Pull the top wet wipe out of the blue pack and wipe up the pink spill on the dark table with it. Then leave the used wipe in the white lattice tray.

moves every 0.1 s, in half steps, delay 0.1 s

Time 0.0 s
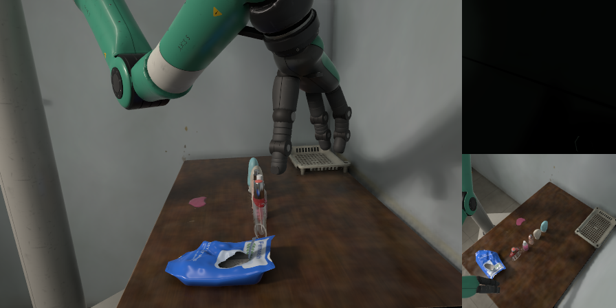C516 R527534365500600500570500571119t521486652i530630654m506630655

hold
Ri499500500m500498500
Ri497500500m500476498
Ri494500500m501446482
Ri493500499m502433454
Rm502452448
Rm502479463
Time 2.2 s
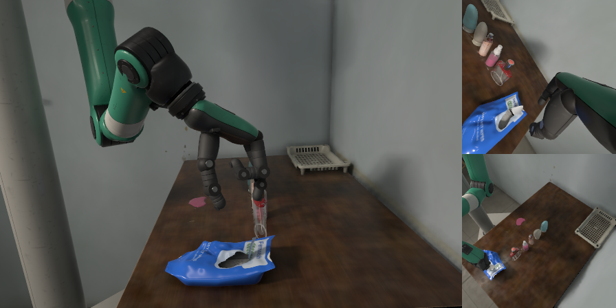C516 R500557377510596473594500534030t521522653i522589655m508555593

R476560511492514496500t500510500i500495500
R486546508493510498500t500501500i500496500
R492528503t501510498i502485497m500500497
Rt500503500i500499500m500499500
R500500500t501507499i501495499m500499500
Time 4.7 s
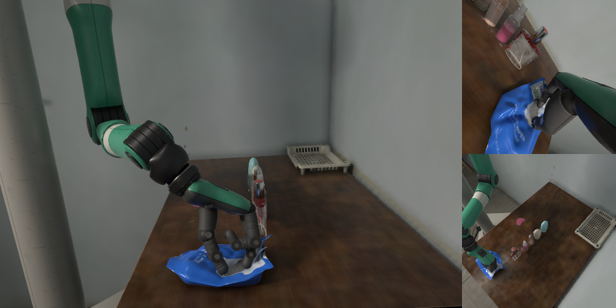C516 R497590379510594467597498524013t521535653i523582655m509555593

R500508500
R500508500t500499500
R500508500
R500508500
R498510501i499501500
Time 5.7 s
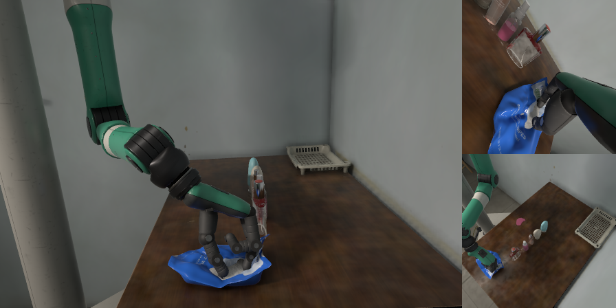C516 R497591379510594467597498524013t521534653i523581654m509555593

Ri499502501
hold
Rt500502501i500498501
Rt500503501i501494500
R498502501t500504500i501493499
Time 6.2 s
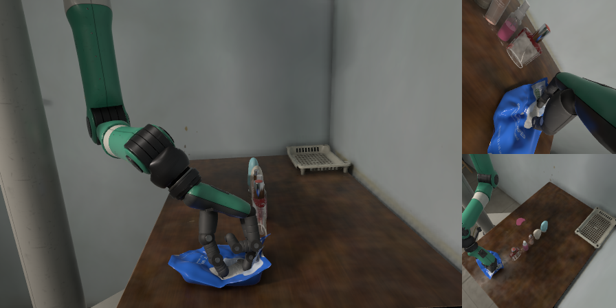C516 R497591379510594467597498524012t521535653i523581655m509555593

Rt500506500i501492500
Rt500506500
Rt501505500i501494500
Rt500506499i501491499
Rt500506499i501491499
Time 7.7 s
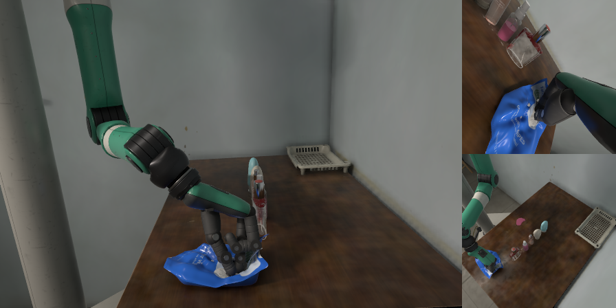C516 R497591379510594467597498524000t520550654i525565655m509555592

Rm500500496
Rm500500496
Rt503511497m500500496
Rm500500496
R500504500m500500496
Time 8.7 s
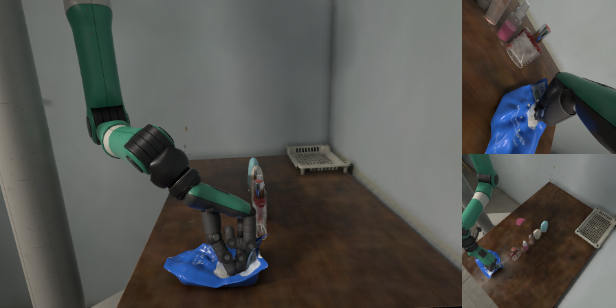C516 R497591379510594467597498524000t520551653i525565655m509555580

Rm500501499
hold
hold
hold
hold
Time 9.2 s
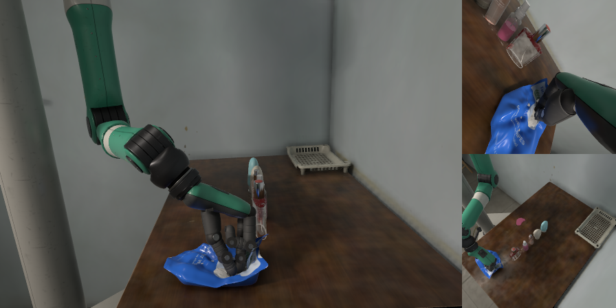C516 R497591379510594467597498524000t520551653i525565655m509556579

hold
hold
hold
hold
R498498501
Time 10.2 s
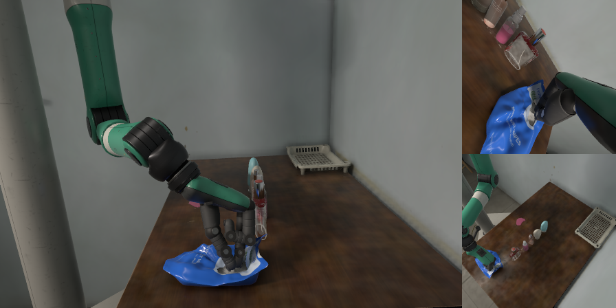C516 R497587379510594467597498524000t519551653i525565655m509556579

R500476500
R500482500t503508498i501493498
R500490500m500500501
Rt503507498i501493498m500499502
Rt502502499i500498499m500499505
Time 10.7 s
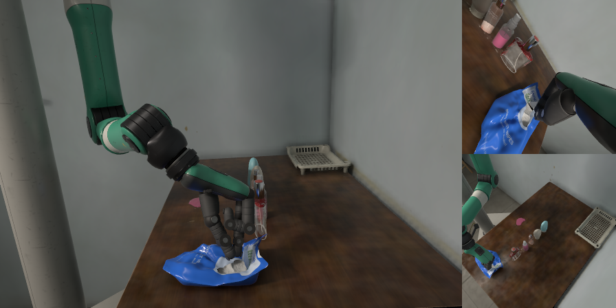C516 R497582379510594467597498524000t519550654i525565655m509556580

Rt502501499i500501500m500499508
Rt502501499m500499508
Rm500500507
Rm500500505
hold
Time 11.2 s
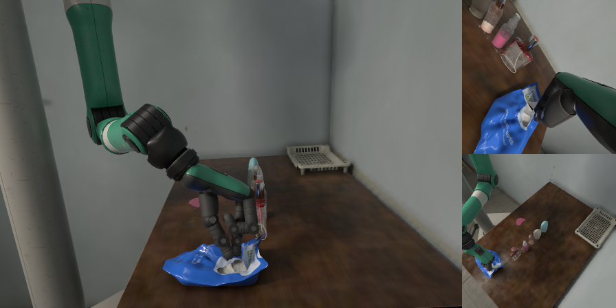C516 R497582379510594467597498524000t520547654i526563655m509554590

Rm500500502
hold
hold
hold
hold
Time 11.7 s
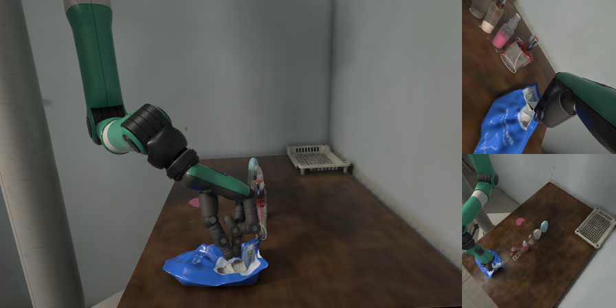C516 R497582379510594467597498524000t520547654i526563655m509554592

Rt501503499
hold
hold
hold
hold
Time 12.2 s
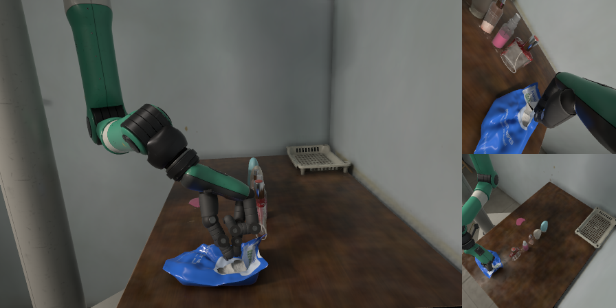C516 R497582379510594467597498524000t519547653i526563655m509554592

hold
Rm500500499
hold
hold
hold
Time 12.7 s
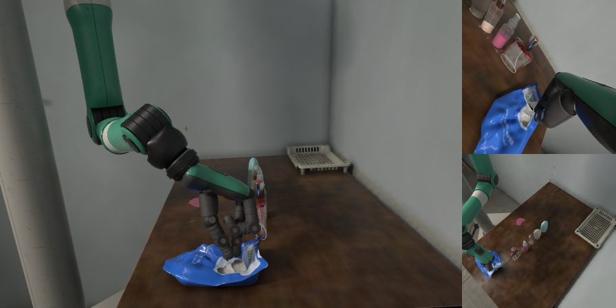C516 R497582379510594467597498524000t519547653i526563655m509554591

Ri500502500
hold
hold
Ri500503501
hold
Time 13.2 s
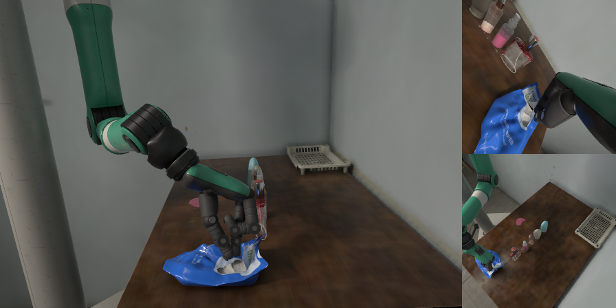C516 R497582379510594467597498524000t519547653i526563654m509554591

hold
Rt501505498i500499499m500500499
Rt502506498i501496498m500500497
Rt501506498m500500496
Rt501503499i500502500
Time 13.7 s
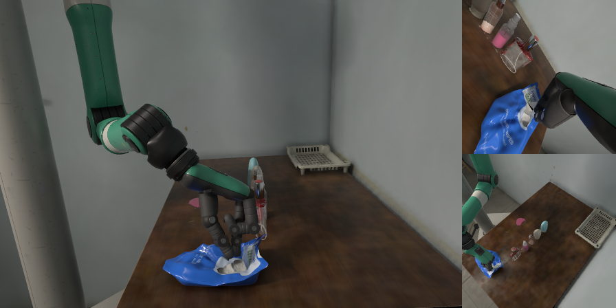C516 R497582379510594467597498524000t520548653i526563654m509554589

Rm500500499
Rt501502499i500504501m500500501
R498500501t501497500i500510502m500500503
R498504501t501490500i499517503m500500504
R498506501t501488500i498519502m500500504
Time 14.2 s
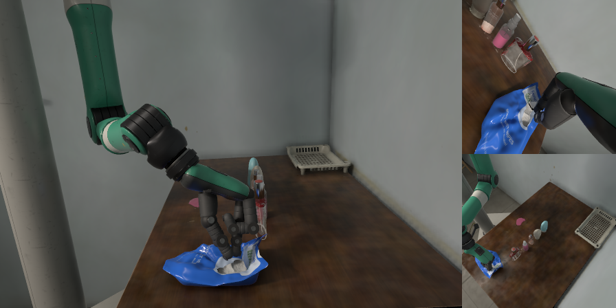C516 R497583379510594467597498524000t520546653i527565655m509554589

R497510502t500491500i497517501
R497516502t500496500
R498520501i499500498
R500520500t501501500
R500520500
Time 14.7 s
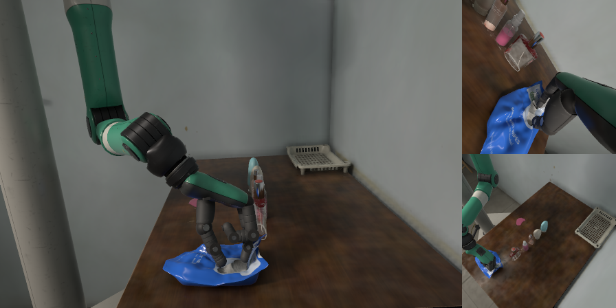C516 R496587380510594467597498524012t521536653i524581656m509554593

R500520500
R500514500
R500510500i500497499
R501508502t500504499i500493498m500500498
Rt501508498i501490497m500499496
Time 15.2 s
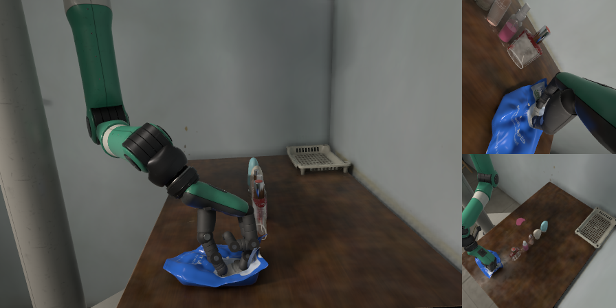C516 R496591380510594467597498524009t521537653i524578655m509554593

hold
Rm500500496
Ri500498500m500500496
Rt500501500m500500496
Rt500500501i500500501m500500496
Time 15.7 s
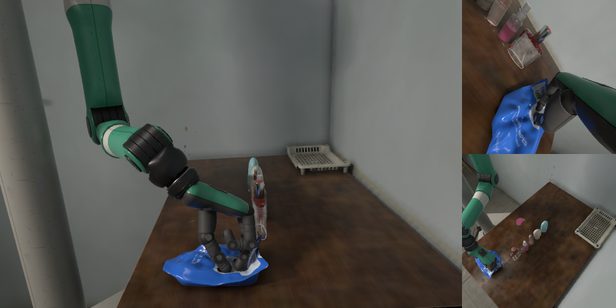C516 R496591380510594467597498524000t522544651i525569653m509554586

Rt500499501i500501501m500500496
hold
Rm500501498
Rt500499501i500501501m500501501
Rt500498501i500502501m500500503
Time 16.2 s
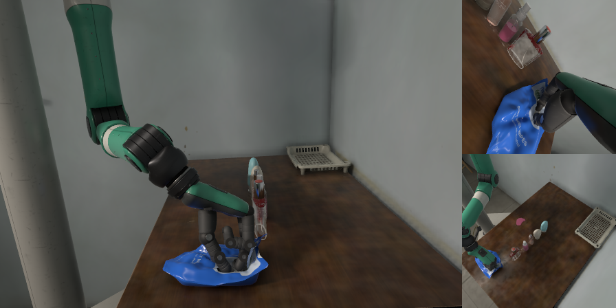C516 R496591380510594467597498524000t522543652i525570654m509555582

Rt500501500i500499500m500500504
Rt500506499i500495499m500500501
Rt501507498i501493498m500501498
Rt501506498m500500496
Rt501504499i501496499
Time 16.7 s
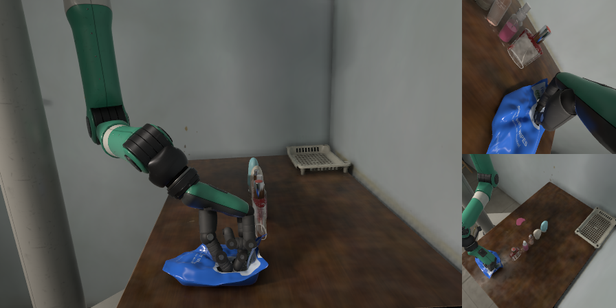C516 R496591380510594467597498524000t522547652i525567653m509555583

Rm500500497
Rm500501497
Rt500505499i500495499
hold
hold
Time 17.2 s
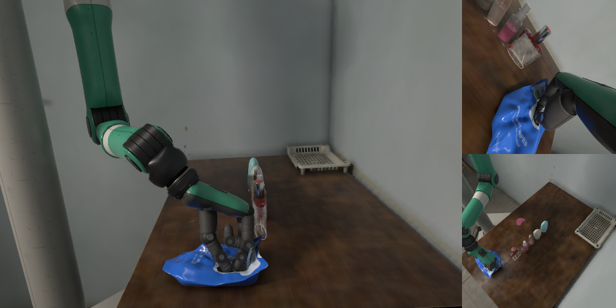C516 R496591380510594467597498524000t522547652i525566654m509556579

Rt501506498i501494498
Rt501507498
R499498498
R499494498
R500486500
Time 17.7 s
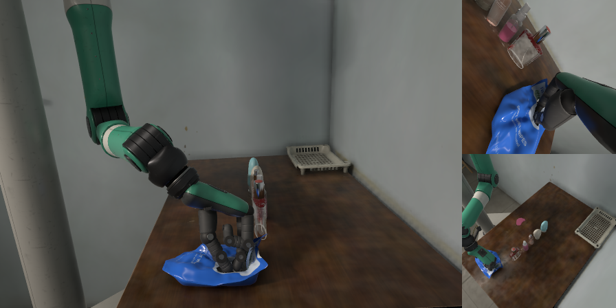C516 R496591380510594467597498524000t522547652i525566654m509556579

R500480500
R500476500
R500472500
R500474500
R500480500
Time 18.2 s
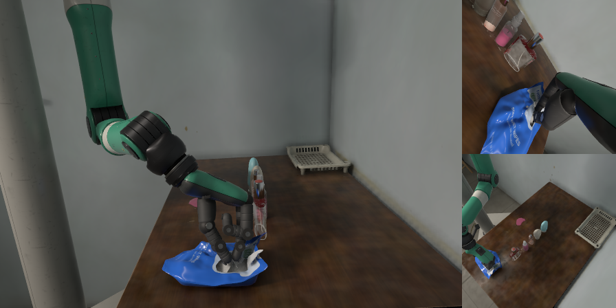C516 R496585380510594467597498524000t522547652i525566654m509556579

R500486500
hold
hold
hold
hold
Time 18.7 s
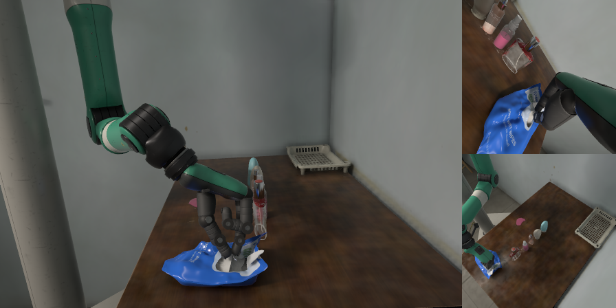C516 R496582380510594467597498524000t522547652i525566654m509556579

hold
hold
hold
hold
hold
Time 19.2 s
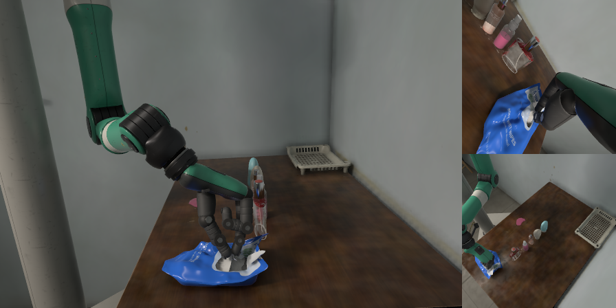C516 R496582380510594467597498524000t522547652i525566654m509556579

R500494500
R500486500
R500478500
R500476500
R500472500
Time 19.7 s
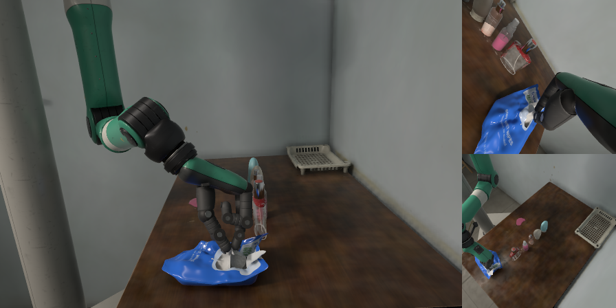C516 R496579380510594467597498524000t522547652i525566654m509556579

R502470499
R500470500
R500472500
R500484500
R500494500
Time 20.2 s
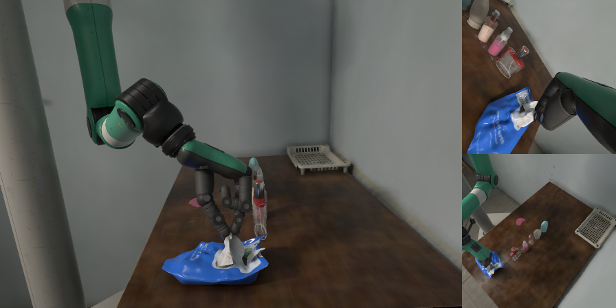C516 R496571380510594467597498524000t522547652i525566654m509556579

hold
hold
hold
hold
hold
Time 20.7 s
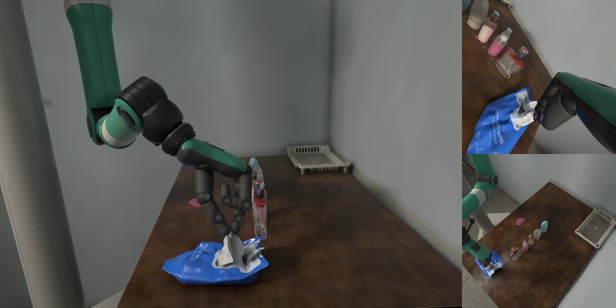C516 R496571380510594467597498524000t522547652i525566654m509556579

hold
hold
hold
hold
R500484500
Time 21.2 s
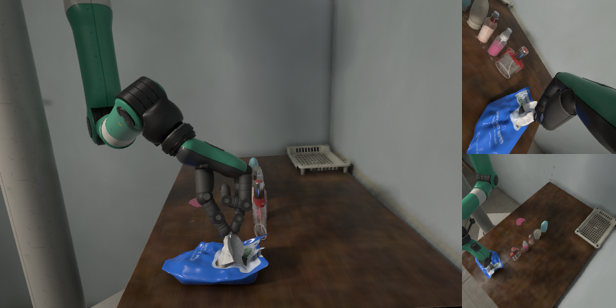C516 R496571380510594467597498524000t522547652i525566654m509556579

R500468500
R500456500
R500450500
R500446500
R500450500
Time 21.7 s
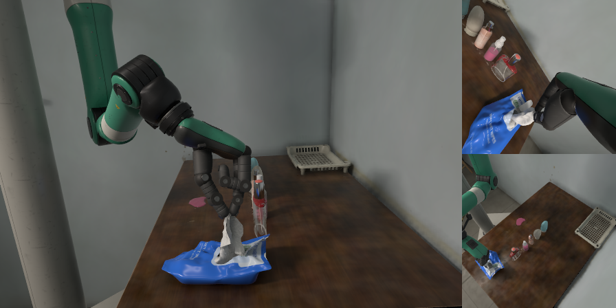C516 R496561380510594467597498524000t522547652i525566654m509556579

R502458499
R502466499
R500482500
hold
R500500500
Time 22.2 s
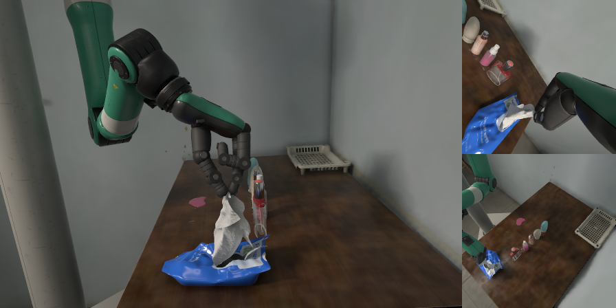C516 R496552380510594467597498524000t522547652i525566654m509556579

hold
hold
hold
hold
hold
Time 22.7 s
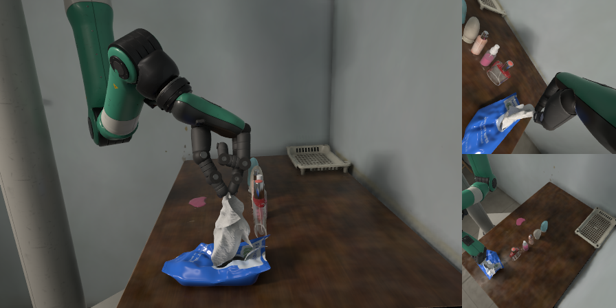C516 R496552380510594467597498524000t522547652i525566654m509556579

hold
hold
hold
hold
hold
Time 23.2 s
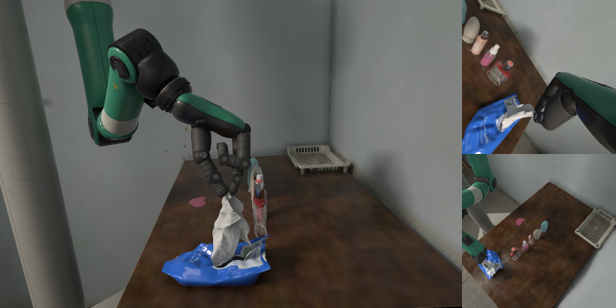C516 R496552380510594467597498524000t522547652i525566654m509556579

hold
R496500511507504500500
R489500523514506499500
R486498535520506500500
R483500545527508503500
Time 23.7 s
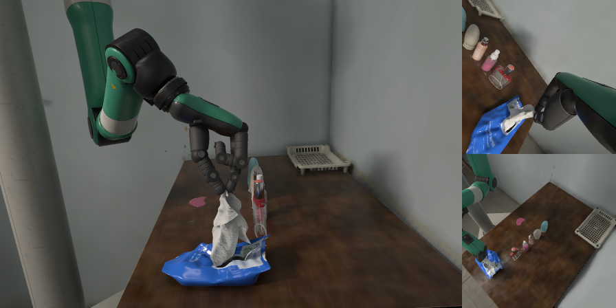C516 R494552383509596474598496521000t522547652i525566654m509556579

R478500551531512502500
R476500552533512501500
R476502555534512502500
R476502555534512502500
R478502554536510501500
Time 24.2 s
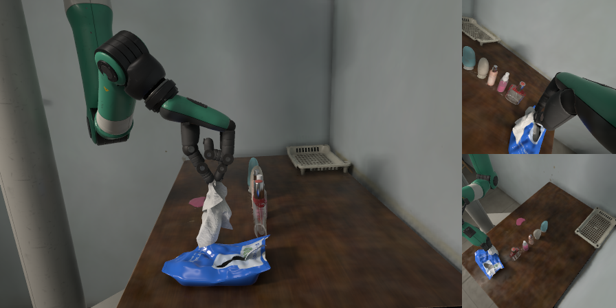C516 R488552399506600502599493508000t522547652i525566654m509556579

R476504555536510501500
R476512558534512502500
R475522561534512502500
R478536561531510502500
R481548561528510501500
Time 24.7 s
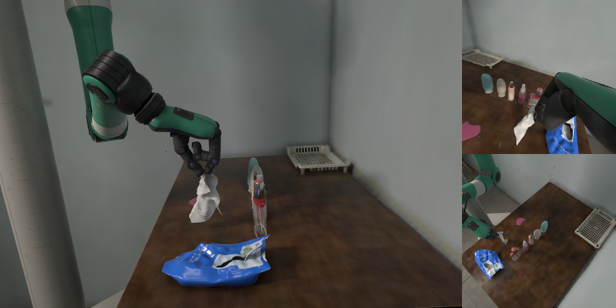C516 R482556417508594533600494495000t522547652i525566654m509556579

R486556558524508499500
R486560552520506500500
R487562549518506501500
R487562549518506501500
R487562549517506500500
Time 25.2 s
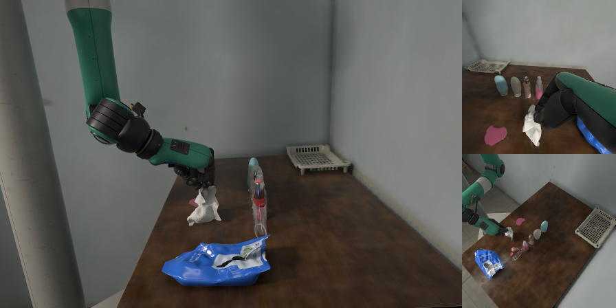C516 R478572433510585552599496487000t522547652i525566654m509556579

R487560549516506501500
R487558549516506501500
R488556551516506501500
R490544550513506501500
R488532548508504501500
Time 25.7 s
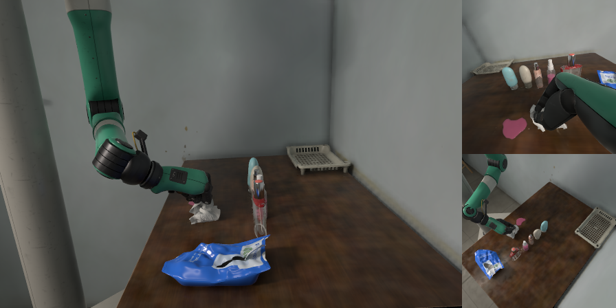C516 R475587448513575565598499481000t522547652i525566654m509556579

R488520544
R491510539502500499500
R492504536
R492502533
R494500532
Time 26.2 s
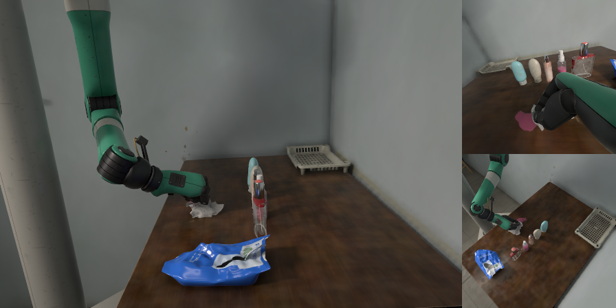C516 R472591460514573567598500480000t522547652i525566654m509556579

R494500532
R493502530
R493502530
R494500529
R493500528
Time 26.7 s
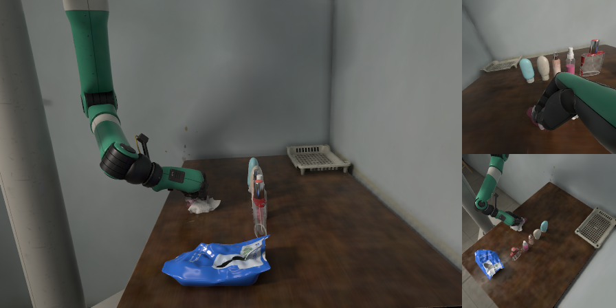C516 R470592468514573567598500480000t522547652i525566654m509556579

R495500516
R499500506
hold
hold
hold
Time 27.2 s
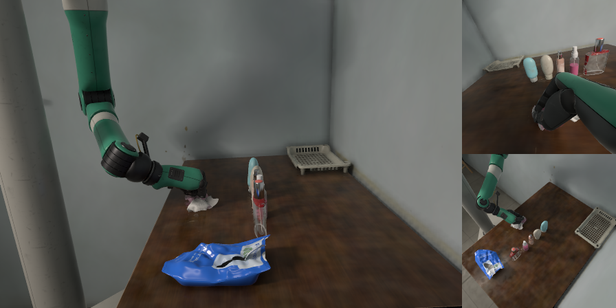C516 R469592471514573567598500480000t522547652i525566654m509556579

R501498504
R502496509501500502500
R500496510
R500496510
R501496512
